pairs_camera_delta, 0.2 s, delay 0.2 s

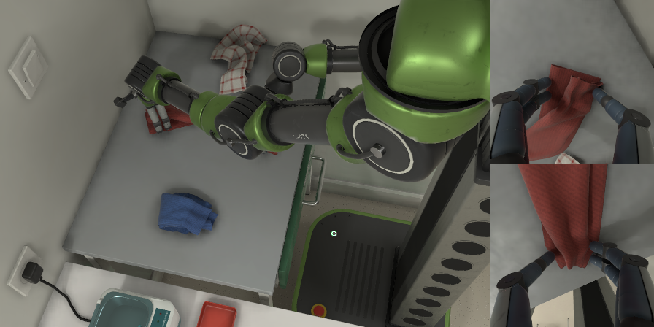R 69 -61 1341, 8 51 86, 64 -69 34, 52, tips 0 -35 146, 12 34 147, -12 34 147. L -231 -123 1403, 8 53 85, -45 -74 50, 62, tips 0 40 146, 12 -39 147, -12 -39 147. Base. Camera 1277, -7 -51 -85

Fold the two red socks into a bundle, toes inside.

R: position x=+1 y=+2 z=+3 rotation rx=+0.4 ry=+0.3 rz=-0.2 grip=+1 thumb thumb_x=+0 thumb_y=-1 thumb_z=+0 index index_x=+0 index_y=+1 index_z=+0 middle middle_x=+0 middle_y=+1 middle_z=+0 | L: position x=+1 y=+3 z=+2 rotation rx=-0.7 ry=-1.1 rz=-1.9 grip=+1 thumb thumb_x=+0 thumb_y=+1 thumb_z=-1 index index_x=+0 index_y=+0 index_z=+0 middle middle_x=+0 middle_y=+0 middle_z=+0 | base forward=+0 left=+0 turn_left=+0.0
